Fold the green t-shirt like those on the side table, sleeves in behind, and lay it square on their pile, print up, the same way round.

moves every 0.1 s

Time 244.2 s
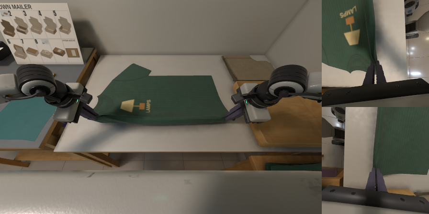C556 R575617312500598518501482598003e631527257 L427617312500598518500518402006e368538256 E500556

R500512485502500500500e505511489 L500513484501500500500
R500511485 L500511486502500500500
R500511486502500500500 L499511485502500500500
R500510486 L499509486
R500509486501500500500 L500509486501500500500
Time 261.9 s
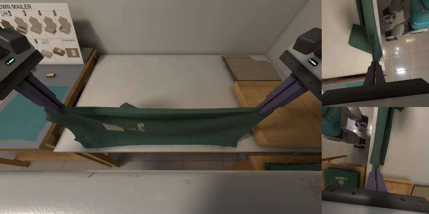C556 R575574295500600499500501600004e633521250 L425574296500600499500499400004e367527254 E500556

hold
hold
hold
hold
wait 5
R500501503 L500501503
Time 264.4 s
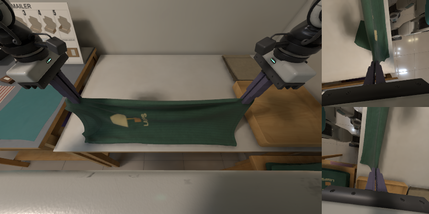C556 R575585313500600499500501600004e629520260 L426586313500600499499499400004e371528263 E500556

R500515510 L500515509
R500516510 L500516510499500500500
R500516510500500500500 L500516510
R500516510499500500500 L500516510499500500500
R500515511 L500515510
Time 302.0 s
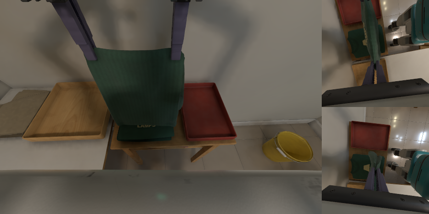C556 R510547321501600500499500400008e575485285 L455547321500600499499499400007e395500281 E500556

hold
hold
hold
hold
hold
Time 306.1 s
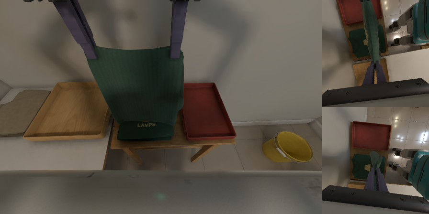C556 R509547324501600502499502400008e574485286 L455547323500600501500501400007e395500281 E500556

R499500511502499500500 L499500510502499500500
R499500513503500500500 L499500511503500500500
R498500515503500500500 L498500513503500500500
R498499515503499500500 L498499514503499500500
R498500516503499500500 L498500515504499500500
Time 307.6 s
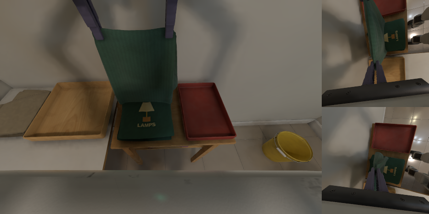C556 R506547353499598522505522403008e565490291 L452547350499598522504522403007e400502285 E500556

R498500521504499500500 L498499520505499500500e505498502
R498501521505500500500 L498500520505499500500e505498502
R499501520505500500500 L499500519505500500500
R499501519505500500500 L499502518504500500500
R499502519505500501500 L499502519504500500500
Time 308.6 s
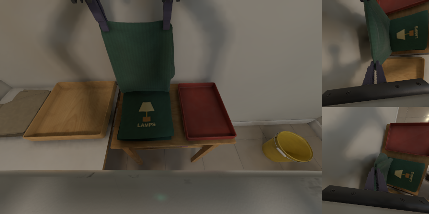C556 R505550373498593536505536407007e557496294 L450549370498593537505537407007e405504289 E500556

R500503514504500501500 L499504514504500500500
R500504512503500500500 L499504512503500500500
R500504511503500500500 L500503511503500500500
R499503510503500500500 L500502510503500500500
R500502508 L500502509
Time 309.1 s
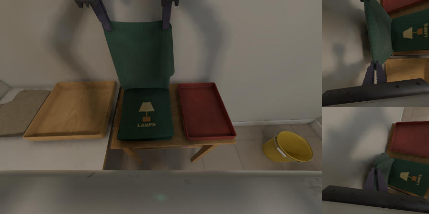C556 R505552380498591542505542409007e555499296 L450551377498591542505542409007e406506291 E500556

R499501507502500500500 L499502507502500500500
R500502506 L499502506
R500501504 L500501504
R500500502501500500500 L501500502501500500500
hold
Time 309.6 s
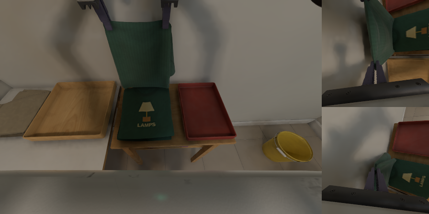C556 R504552383498590543505543410007e554500296 L450552380498590544505544410007e407506292 E500556

hold
hold
hold
hold
hold
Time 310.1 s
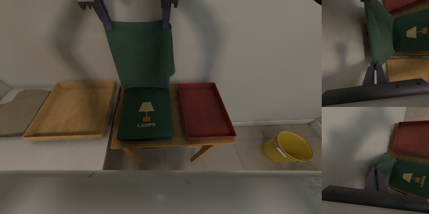C556 R505552383498590544505544410007e554500296 L450552380498590544505544410007e406506292 E500556

L500499501
hold
hold
R500500500
hold
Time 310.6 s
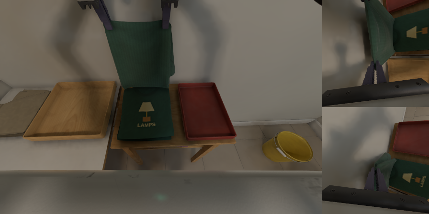C556 R505552383498590544505544410007e554500296 L450552380498590544505544410007e407506292 E500556

hold
hold
hold
hold
hold
Re503507504
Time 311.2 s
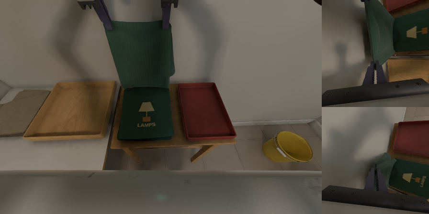C556 R504552383498590544505544410007e554500296 L450552380498590544505544410007e407506292 E500556

Re505514507
Re504516507
Re503516506
Re502516506
Re500516506
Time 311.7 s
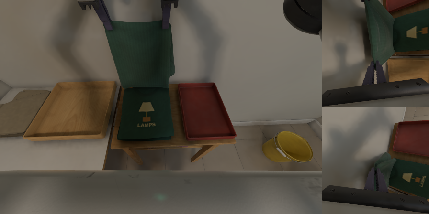C556 R505552383498590544505544410007e556509300 L450552380498590544505544410007e407506292 E500556

R500500500e499516505
Re498516504
Re496517504
R500501500 L500501500
R500505502e497509502 L500504502
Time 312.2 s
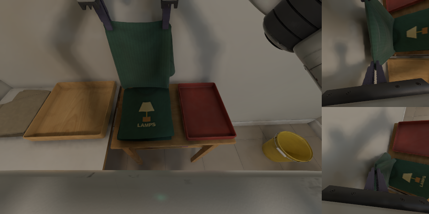C556 R505553383498590544505544410007e555517302 L450553380498590544505544410007e407507292 E500556

R500507503 L500507503500500501500
R500509503 L500509503
R500508502 L500509501
R500509501500501501500 L500509500
R500509499 L500509499500501500500
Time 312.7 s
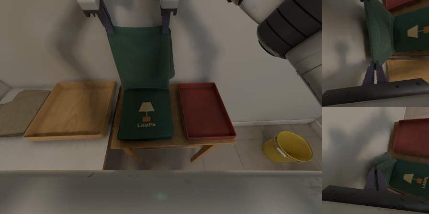C556 R504557384497590544505544410007e555520303 L450557381497590544505544410007e407508293 E500556

R501509496499500500500 L500509496499501500500
R500508492 L500508492499500500500
R500508488499500500500 L500508488499499500500
R501509486499500500500 L500509486499500500500
R501509484498500500500 L501509484498500500500
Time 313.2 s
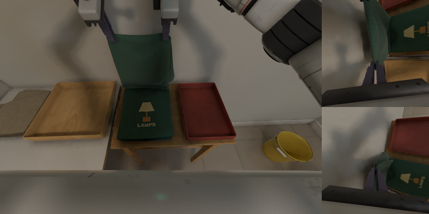C556 R505562379497591542505542410007e560524303 L450562376497591542504542410007e403510291 E500556

R501510484 L501509483
R501510484 L501510484499500500500
R501510485499500500500 L501511485499500500500
R501511485498500500500 L501511485
R501512485 L500511485498500500500e493499495
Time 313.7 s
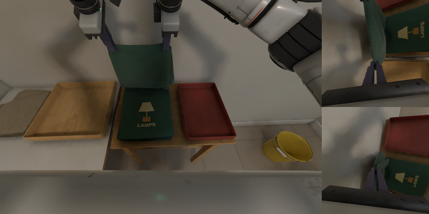C556 R505569370498592540504540408007e566528303 L450569367497592540505540409007e398511289 E500556

R501512484498500500500 L501512485
R501512484 L501512485499500499500
R500512484 L501513484498500499500
R500513484498500500500 L501513484
R501514484 L501513484
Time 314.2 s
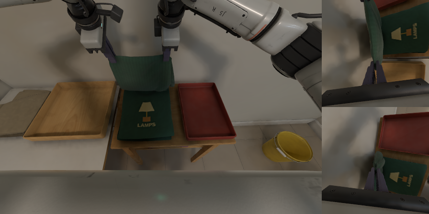C556 R505575362497592538504538408007e571533303 L451575359498593538505538408007e394513286 E500556

R502514484 L501514484499500500500
R501514484499500499500 L500514483498500500500
R501514484498500499500 L500514483
R501515484 L501515484499500500500
R501516483499500500500 L501515484498500500500
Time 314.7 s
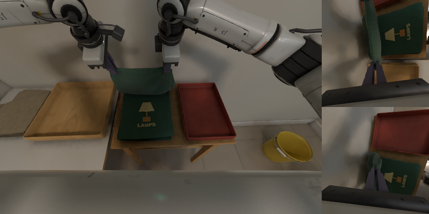C556 R506584352498593536505536407007e575538302 L451584349498593536505536407007e390515284 E500556

R501515483498500500500 L501515483
R501515484 L501516483
R500516484 L501516484499500500500
R500516483499500500500 L501516484
R501516483498500500500 L501516483498500500500
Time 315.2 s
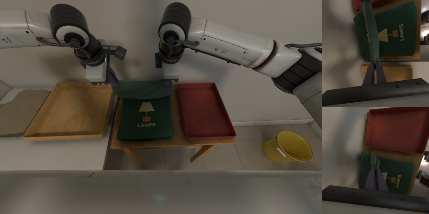C556 R506593343498594534505534406007e579543301 L452593340498594534505534406007e388519283 E500556

R502516484498500500500e505517496 L501516483
R501516484e505516496 L500516484
R501516483499500500500 L500516484
R501516483 L501516483e497503498
R501516484 L501516484499500500500
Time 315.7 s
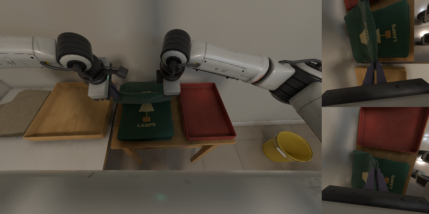C556 R507602334498595533505533406007e581550299 L452602331498594533505533406007e386522281 E500556

R501516485 L501516485
R501517485 L501516484
R500516485 L501516484
R500515484 L500515485
R501515485e501521493 L501515485
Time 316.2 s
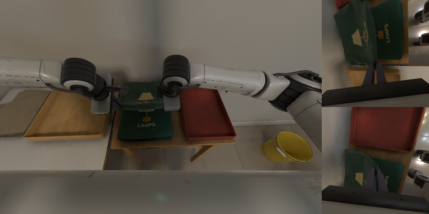C556 R507610326498595533505533406007e583556297 L453610322498595532505532405007e385526281 E500556

R501515485e500528490 L501515485
R501515485e499526490 L501515486
R501514486e499522490 L501514486
R501514486e499521489 L501514485
R501513486e499520489 L501513486
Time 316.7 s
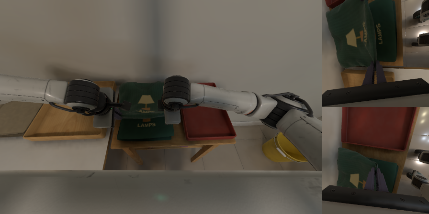C556 R508618318498595532505532405007e583569291 L453618314498595532505532405007e384530281 E500556

R500513486501500500500e499519489 L501513487501501500500
R500513487e500518489 L500512487
R501512487e500516489 L500512487
R501511488e500515489 L501511488
R501510489501500500500e500514489 L501511488501500500500
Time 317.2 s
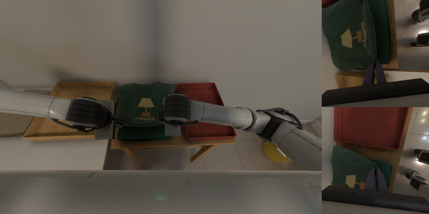C556 R508625311498594533505534406007e583579285 L453625308498594533504533406007e384535281 E500556

R500510489e500513490 L500510488
R500509488e500511491 L500509488
R500508489e500510491 L501508489
R501508490e500509491 L501507490
R501507490e500508492 L500506491
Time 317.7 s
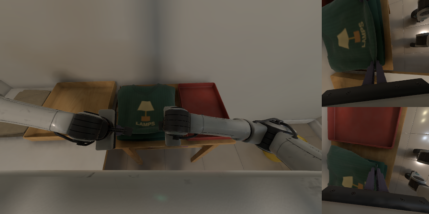C556 R508630305498594534505534406008e582585280 L454629302498594534504534406007e385539282 E500556

R501506491e500508493 L500506491
R500506492e500507493 L500506491
R500505493e500506494 L500505493
R500504494e500504495 L500504494
hold
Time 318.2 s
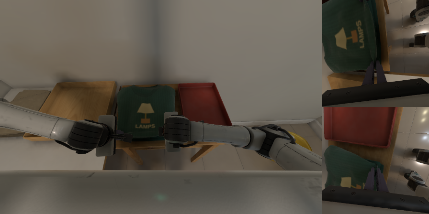C556 R508632301498594535505535406008e583588276 L454632298498594535504535406008e385542282 E500556

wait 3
L500501499
R501500499 L500500500
R501498501 L500498501
R500496502 L500496503
R500494504498500500500 L500493504498500500500
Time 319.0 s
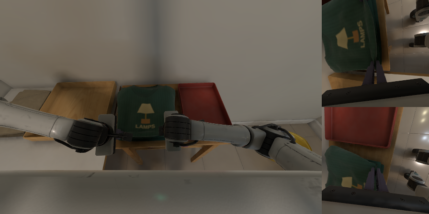C556 R509631302498594534505534406008e582588277 L454631299498594534504534406008e385541282 E500556

R500491506498500500500 L500491506
R499489507 L500489507498499500500
R499487508499500500500 L499488508
R500486508498500499500 L499486508499500500500
R500485509498500499500e496496506 L500485508498500500500e498486499
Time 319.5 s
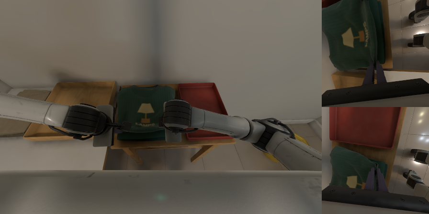C556 R508624306498595531505531405007e581585280 L454624303498595531505531405007e384536281 E500556

R499484509498500500500e496493509 L500484509e499485499
R499483509498500500500 L500483510498500500500
R500481510498500500500 L500482510
R500480509498500500500 L500480510498500499500
R500479509498500500500 L500479509498500500500
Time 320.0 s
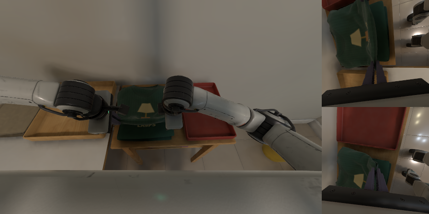C556 R508614311498596527505527404007e578581285 L454613308498596527506527404007e383529280 E500556

R500478509498500499500e496484513 L500478510498500500500
R501478509498500499500e499478516 L500478509497500500500
R501477508498500500500e501475516 L500477509497500500500
R501475507497500500500e501473515 L501475509498500500500
R501474507497500500500e500472514 L501474508498500500500
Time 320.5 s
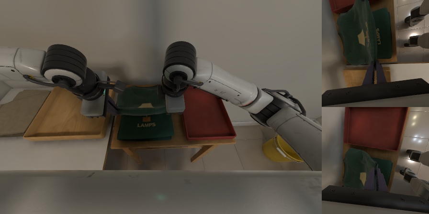C556 R509601316499597523505523403007e577569293 L454601313498597523505523403007e383522279 E500556

R501474507497501500500e500472513 L500474507497500500500
R501473507497501500500e500471512 L501473507497500500500
R501471506497500500500e499470511 L501472507497501500500
R501471505497500500500e499471509 L501472506497501500500
R500472505497501500500e498470508 L500472506497500500500
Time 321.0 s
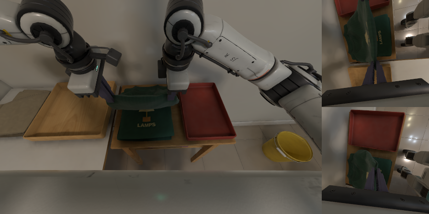C556 R509585319499599517505517402007e577553299 L454585317499599517505517402007e385515278 E500556

R500473505497501500500e500467507 L500472506497500500500
R501473505497500500500e502468505 L501473505497501500500
R502474505497500500500e502470503 L502474505497501500500
R501475504497500500500e500471502 L501475506497500500500
R501476504497501500500e502471500 L502477505497500500500
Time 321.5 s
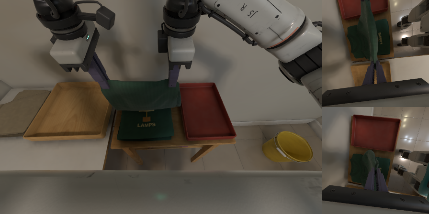C556 R509571322500599511504511401007e577536302 L455571320499599511504511401007e387510279 E500556

R503478503498501500500e503472499 L503478504498501500500
R506479503498501500500e504475498 L506479504498501500500
R508480502497501500500e507476496 L508480503497501500500
R510481501497501500500e508477495 L510482503497501500500
R512482501498501500500e509478494 L512483502498501500500
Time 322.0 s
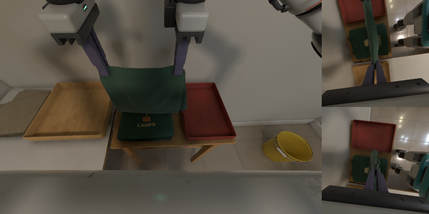C556 R514560323500600506502506400007e580522300 L459560322500600506502506400007e393505282 E500556

R513483500498501500500e510478493 L513483502498500500500
R514485499497500500500e512480492 L514484501498500500500
R514486499497500500500e512481491 L513486501498501500500
R514487499498501500500e511482491 L513488501498501500500
R512488499e509483491 L512489500498501500500
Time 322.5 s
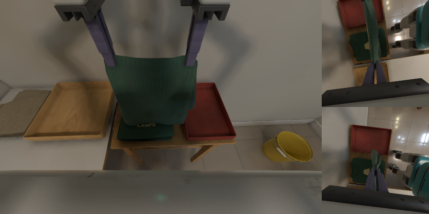C556 R521552322500600502501502400007e586511296 L466552322499600502501502400007e401500285 E500556

R511489499499501500500e508484491 L512489500498501500500
R511491499498501500500e508486491 L511490500
R510492500e506488493 L509492500499500499500
R508493499499500500500e505491494 L508494500
R506495499499500500500e503492495 L506495500499500500500
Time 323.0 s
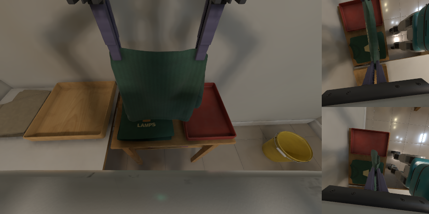C556 R526547322500600500500500400007e590504291 L471547322500600500500500400007e407498287 E500556

R504496500e502494496 L504496500
R502498500
L500500500
hold
hold
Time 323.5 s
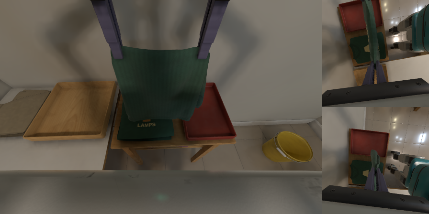C556 R527547322500600500500500400007e591502290 L472547322500600500500500400007e408497288 E500556

hold
hold
B499500500
B490500500
B476500500
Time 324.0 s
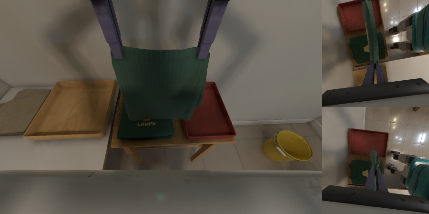C556 R527547322500600499500499400007e591502291 L472547322500600499500499400007e408497288 E500556

B465500500
B465500500
B476500500
B491500501
B500500505
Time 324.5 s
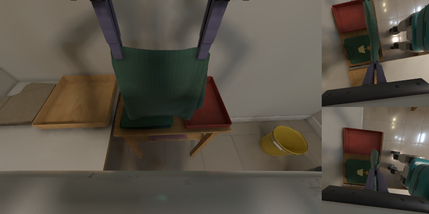C556 R527547322500600500500500400007e591502290 L472547322500600500500500400007e408497288 E500556

B502500511
B501500518
B500500525
R499500500 B499500531
R499500501 B498500537
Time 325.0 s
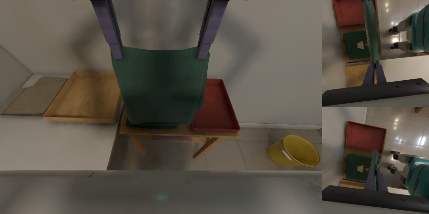C556 R527547322500600500500500400007e592502289 L472547322500600500500500400007e409497289 E500556

L499500500 B498500542
B498500548
B498500554
R499500500 B498500559
B498500563
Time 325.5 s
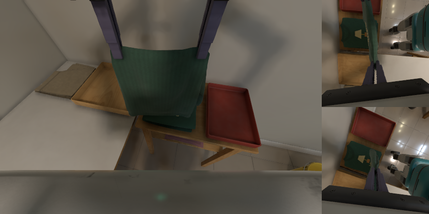C556 R527547322500600500500500400007e593502288 L472547322500600500500500400007e410497290 E500556

L499499499 B498500567
B498500570
B497500574
B497500577
B497499579
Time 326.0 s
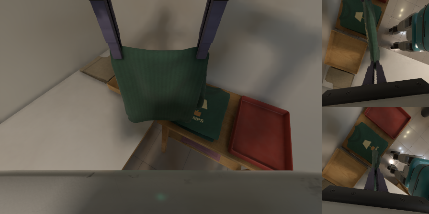C556 R527547322500600499500499400007e593502288 L472547322500600500500500400007e410497290 E500556

B498499581
B498500583
B497500583
B497500583
B497500583
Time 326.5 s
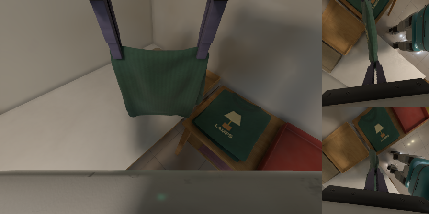C556 R527547322500600499500499400007e591502290 L472547322500600500500500400007e408497287 E500556

B497500583
B497500581
B498500579
B498499577
B498499574
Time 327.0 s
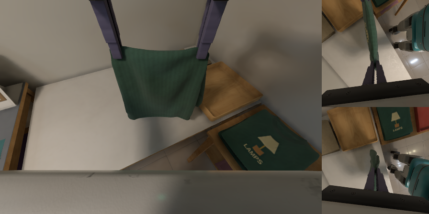C556 R527547322500600499500499400007e593502288 L472547322500600500500500400007e410497290 E500556

B497500570
B497500567
B498500563
B499500558
B499500553
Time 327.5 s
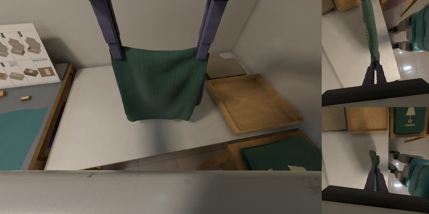C556 R527547322500600499500499400007e592502289 L472547322500600500500500400007e409497289 E500556

B498500548
B498500542
L501500500 B499500536
R501500500 B499500531
B499500524
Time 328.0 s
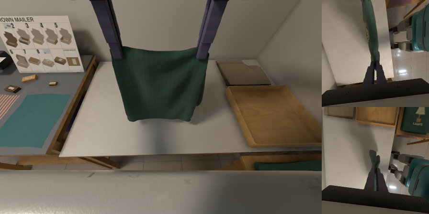C556 R527547322500600500500500400007e591502290 L472547322500600500500500400007e408497288 E500556

B499500518
R501499499 L501499499 B500500511
hold
hold
hold
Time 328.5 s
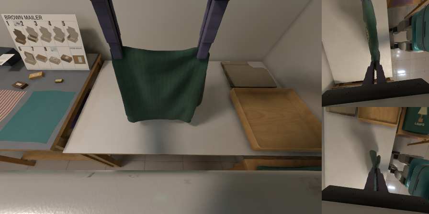C556 R527547322500600500500500400007e591502290 L472547322500600500500500400007e408497288 E500556

R500500500 L500500500
hold
hold
hold
hold
